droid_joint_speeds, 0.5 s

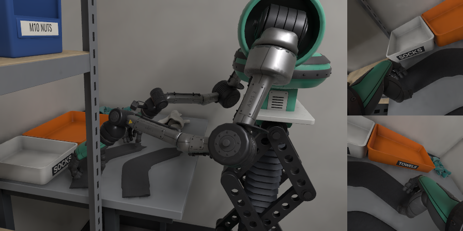R joints 21 12 -48 91 -11 -80 78, 477 -40 35, 6 11 -99, 89 -46 0, 44, tips 15 17 124, 21 76 125, 4 76 125, -12 77 122, -27 79 109. L joints 12 25 -22 94 7 -62 45, 515 220 31, 4 -12 -99, -95 -30 0, 44, tips 15 -18 124, 21 -76 125, 4 -76 125, -12 -77 122, -27 -79 109. Torso joints 380. Base. Camera 106 942 470, 20 -94 -29, -97 -22 5

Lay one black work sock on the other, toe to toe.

[0.00, 0.00, 0.00, -0.02, -0.01, 0.02, 0.01, 0.54, 0.000, 0.000, 0.000, 0.000, 0.000, 0.000, 0.000, 0.000, 0.000, 0.000, 0.000, 0.000, 0.000, 0.000, 0.000, 0.00, -0.01, 0.00, -0.02, -0.01, 0.02, 0.00, 0.54, 0.000, 0.000, 0.000, 0.000, 0.000, 0.000, 0.000, 0.000, 0.000, 0.000, 0.000, 0.000, 0.000, 0.000, 0.000, 0.000, 0.000, 0.000, 0.000]
